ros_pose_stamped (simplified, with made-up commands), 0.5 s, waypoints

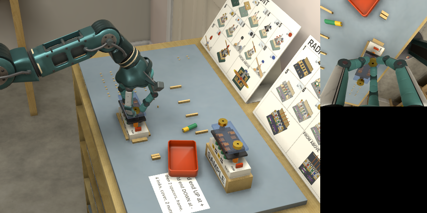R 503 -170 942, 0 0 -100, -87 49 0, 19, tips 0 -20 151, 14 8 151, -15 8 151. Base. Camera -174 -954 1737, 56 57 -61, 72 -69 2
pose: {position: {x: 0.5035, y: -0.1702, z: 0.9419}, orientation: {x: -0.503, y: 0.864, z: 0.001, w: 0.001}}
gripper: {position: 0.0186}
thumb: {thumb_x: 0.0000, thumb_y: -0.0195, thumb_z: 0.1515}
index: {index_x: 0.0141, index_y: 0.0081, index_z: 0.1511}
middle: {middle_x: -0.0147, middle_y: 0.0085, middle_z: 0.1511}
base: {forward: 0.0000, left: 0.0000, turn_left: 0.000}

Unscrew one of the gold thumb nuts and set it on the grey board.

pose: {position: {x: 0.5026, y: -0.1706, z: 0.9478}, orientation: {x: -0.503, y: 0.864, z: 0.000, w: 0.001}}
gripper: {position: 0.0000}
thumb: {thumb_x: 0.0000, thumb_y: -0.0123, thumb_z: 0.1484}
index: {index_x: 0.0094, index_y: 0.0032, index_z: 0.1481}
middle: {middle_x: -0.0100, middle_y: 0.0035, middle_z: 0.1484}
